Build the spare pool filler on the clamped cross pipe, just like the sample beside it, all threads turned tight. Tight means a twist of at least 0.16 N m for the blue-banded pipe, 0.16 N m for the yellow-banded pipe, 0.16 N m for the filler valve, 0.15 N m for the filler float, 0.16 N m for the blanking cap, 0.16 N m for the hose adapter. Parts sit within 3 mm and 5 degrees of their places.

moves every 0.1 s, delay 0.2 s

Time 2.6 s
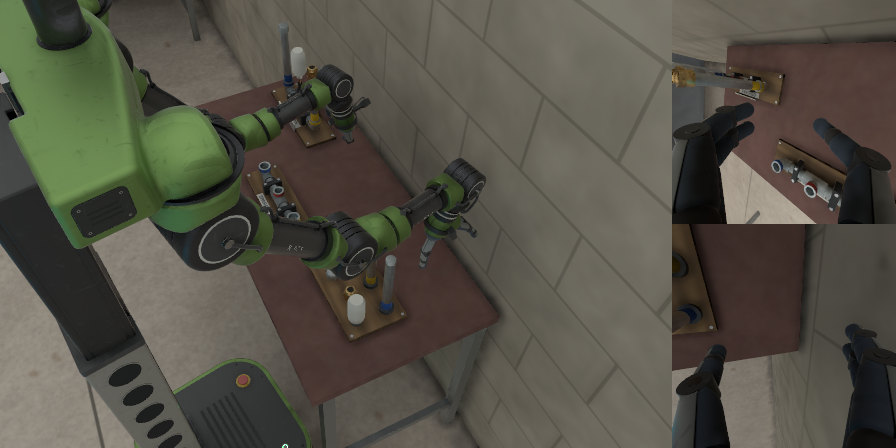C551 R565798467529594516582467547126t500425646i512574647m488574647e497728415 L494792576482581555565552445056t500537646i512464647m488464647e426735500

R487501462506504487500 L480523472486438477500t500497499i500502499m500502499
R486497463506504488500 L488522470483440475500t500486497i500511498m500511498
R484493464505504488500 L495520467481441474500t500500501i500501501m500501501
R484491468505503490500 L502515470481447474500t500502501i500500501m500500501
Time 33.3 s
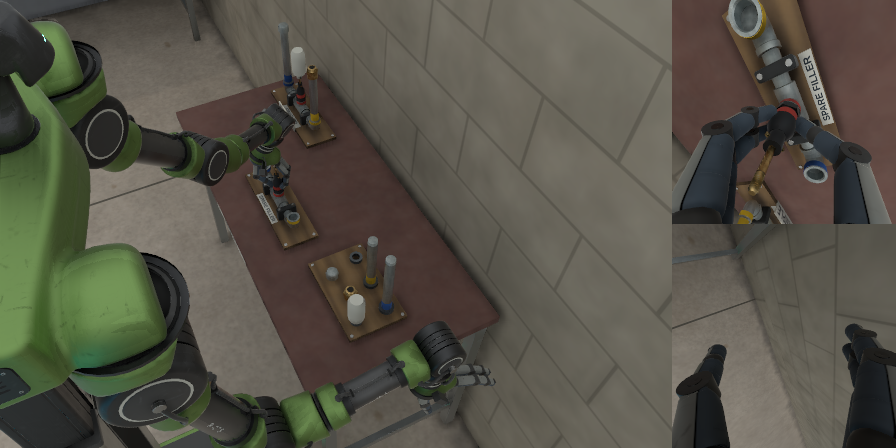C551 R559795376554583514579444524126t500425646i512574647m488574647e465745335 L452821550520598493406521527018t500519644i512484646m488484646e422728477

L501498499502578500500
L502498499501577500500
L501498499501572500500
L501498498501563499500
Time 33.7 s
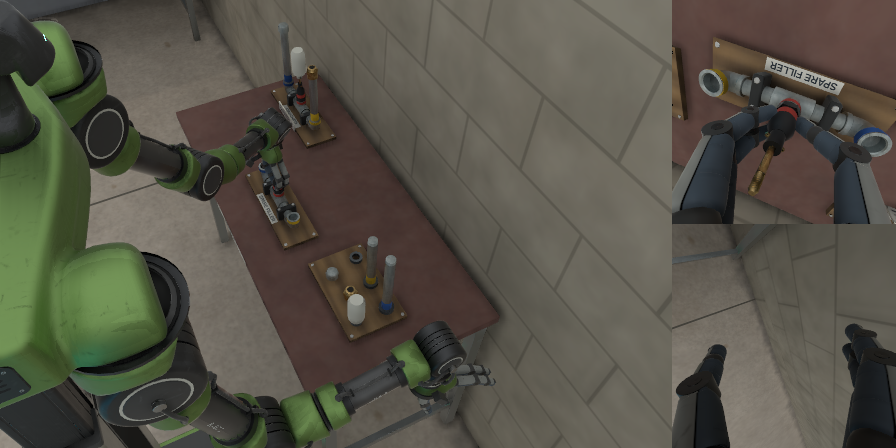C551 R559795376554583514579444524126t500425646i512574647m488574647e465745335 L452821550509598481459521589018t500519644i512484646m488484646e419733471

L501498498502547499500
L500498499501528499500
hold
hold
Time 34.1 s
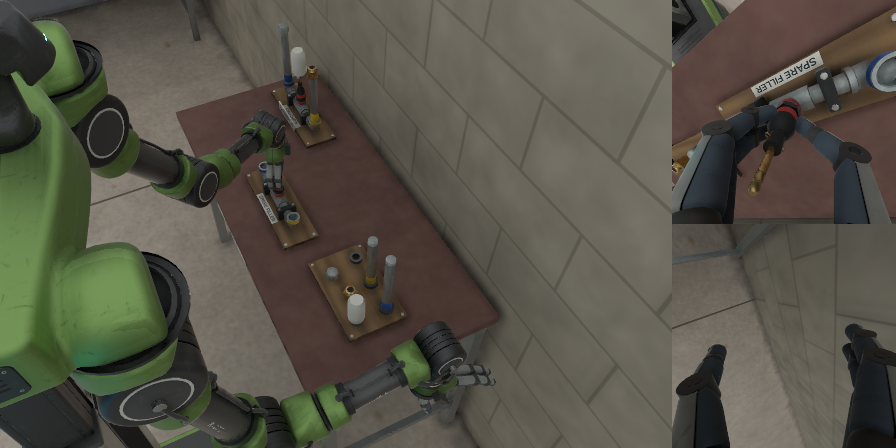C551 R559795376554583514580444524126t500425646i512574647m488574647e465745335 L452821550495598480522520595018t500519644i512484646m488484646e417734470

hold
hold
Lt500482493i500515494m500514495
L499498498500498500500t500494498i500505498m500505498
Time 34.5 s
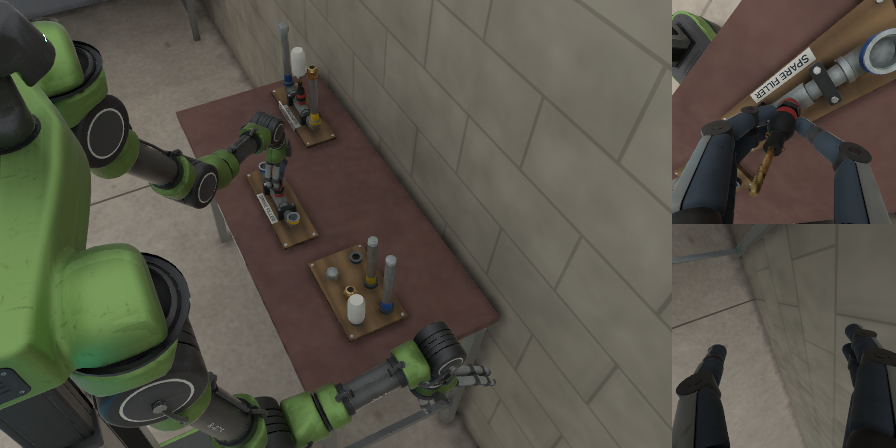C551 R559795376554583514580444524126t500425646i512574647m488574647e465745335 L452821551494598481528520594018t500519644i512484646m488484646e417734470

L499498498500486500500t500501500i500499500m500499500
L498498498500471500500t500502500i500498500m500498500
L498498498500452500500t500503500i500497500m500497500
L498499498500438500500t500503500i500496500m500496500
L498499498500429501500
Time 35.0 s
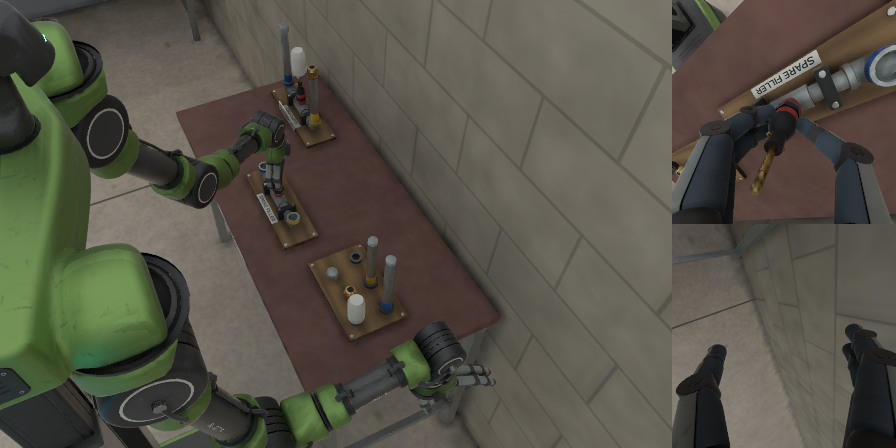C551 R559795376554583514579444524126t500425646i512574647m488574647e465745335 L452820550499598479504521598024t500523645i512482646m488482646e417734470

L498499499501425501500t500502500
L498499499501423501500
L498498499501423501500t500500499
L498498498501423501500t500499500i500497500m500498500
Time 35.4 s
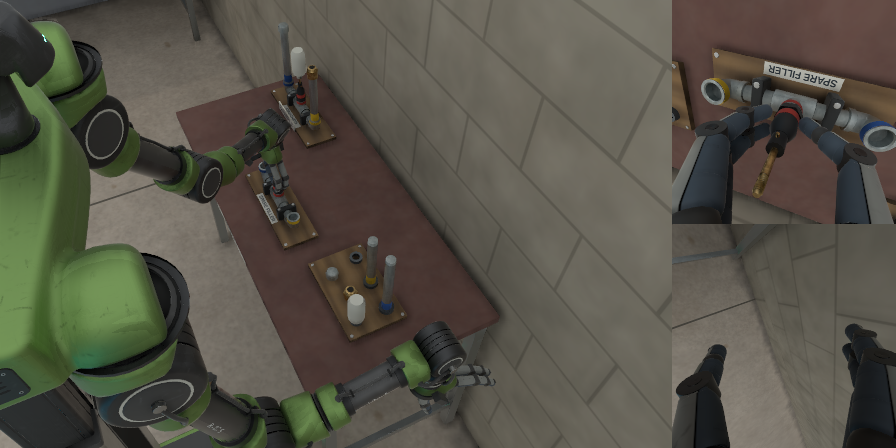C551 R559795376554583514579444524126t500425646i512574647m488574647e465745335 L452821550514598485432521571030t500526645i512479647m488479647e420731473

L499498498500424501500m500497500
L499499497500424501500t500500501
L499498497500424501500
L499498497499423501500
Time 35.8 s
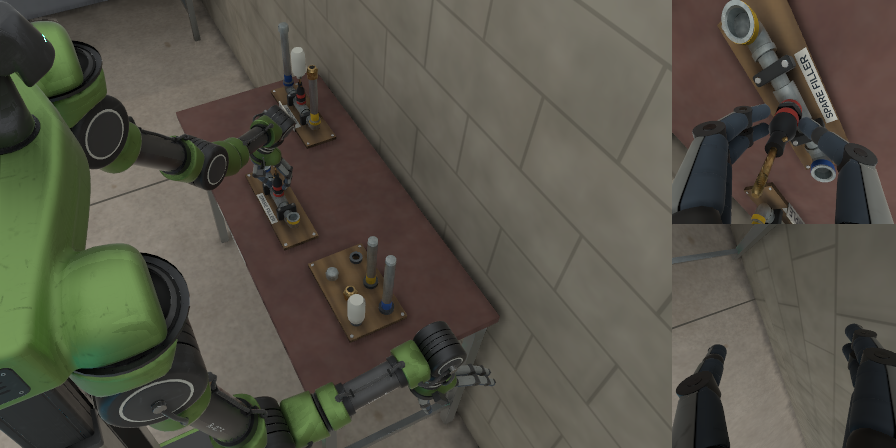C551 R559795376554583514579444524126t500425646i512574647m488574647e465745335 L452821550521598501402521496032t500525645i512476647m488476647e423726479

L499498497499423501500
L499498497499424500500
L500498496500424500500
L500497496500424500500
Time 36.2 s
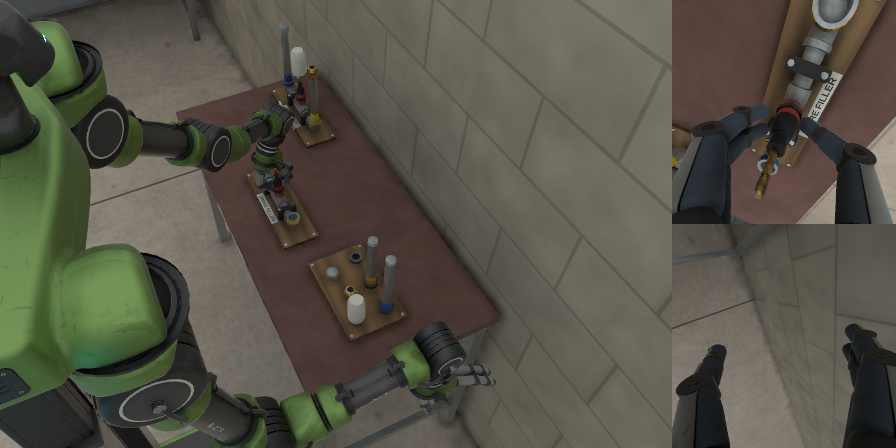C551 R559795376554583514579444524126t500425646i512574647m488574647e465745335 L452821550513598516439520424033t500525645i512476647m488476647e425720486

L500498497499424500500
L500498498499424500500
L500498498499423500500
L501499498500423500500
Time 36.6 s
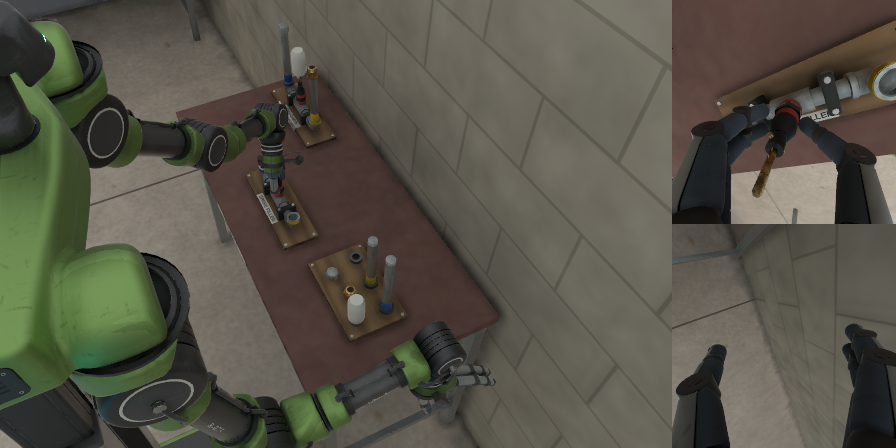C551 R559795376554583514579444524126t500425646i512574647m488574647e465745335 L452821550497598520516520403033t500525645i512476647m488476647e422722485

L501498498500424500500
L501499499500424499500
L500498499500424499500
L500499500500423499500
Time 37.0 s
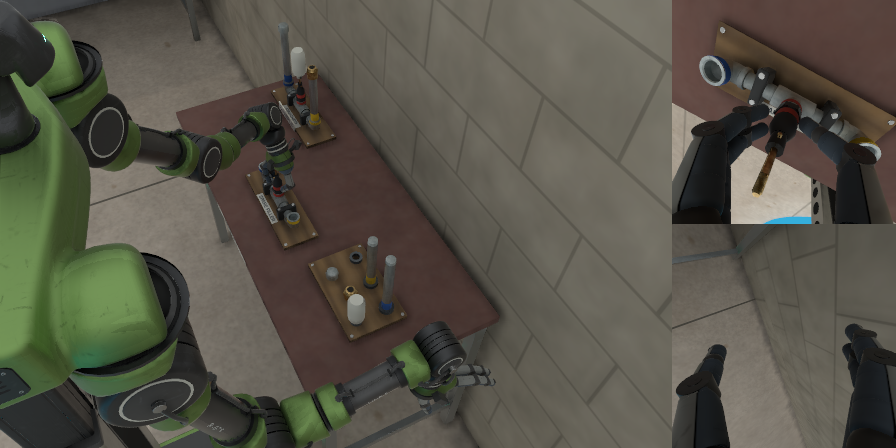C551 R559795376554583514579444524126t500425646i512574647m488574647e465745335 L452820550482598510583521448033t500525645i512476647m488476647e418728479

L500499500500424499500
L500499500501424500500
L500499500501426500500
L500498500501433500500
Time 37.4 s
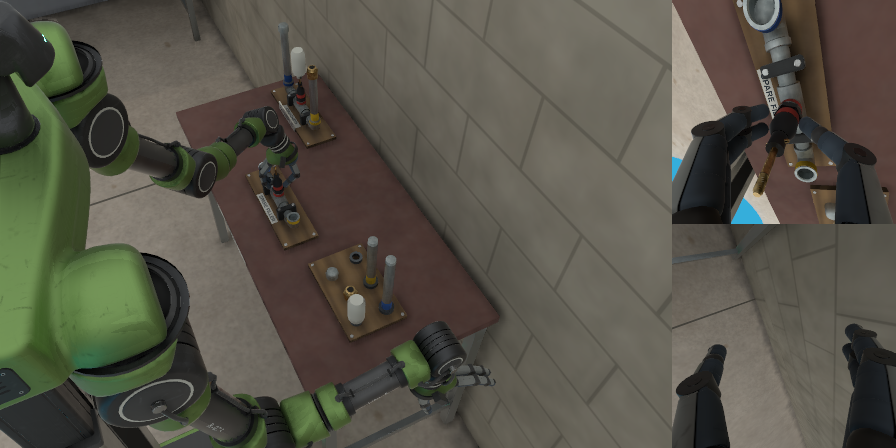C551 R559795376554583514579444524126t500425646i512574647m488574647e465745335 L452821550480598493594521528033t500525645i512476647m488476647e416732473

L500499499501444499500
L501498499501463499500
hold
L500499499
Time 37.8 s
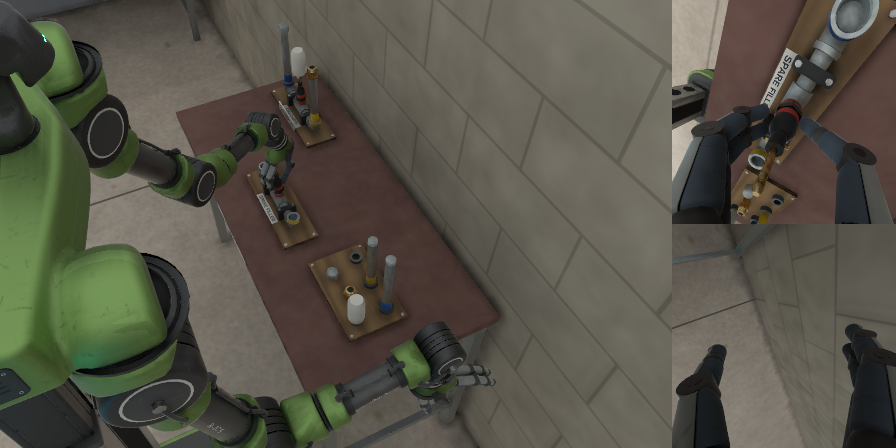C551 R559795376554583514579444524126t500425646i512574647m488574647e465745335 L452820550488598483556520580033t500525645i512476647m488476647e416734470

hold
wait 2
Lt500495500i500505500m500505500
hold
Lt500495500i500505500m500505500
